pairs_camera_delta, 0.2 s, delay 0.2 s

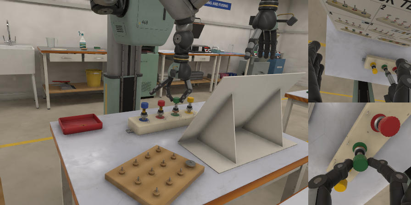R 94 -18 883, -7 95 31, -94 -17 30, 23, tips 0 -20 145, 23 104 128, 0 21 147, -23 104 128. L 376 -174 784, -7 95 31, -76 15 -63, 126, tips 0 76 145, 23 -74 147, 0 -74 147, -23 -74 147. Base. Camera 357, 7 -95 -30

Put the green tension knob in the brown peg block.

R: position x=-1 y=-6 z=-2 rotation rx=-0.2 ry=-0.1 rz=+0.1 grip=-15 thumb thumb_x=+0 thumb_y=+11 thumb_z=-4 index index_x=+0 index_y=+0 index_z=+0 middle middle_x=+0 middle_y=-13 middle_z=-4 ring ring_x=+0 ring_y=+0 ring_z=+0 | L: position x=+0 y=+0 z=+0 rotation rx=+0.0 ry=+0.0 rz=-0.1 | base forward=+0 left=+0 turn_left=+0.0
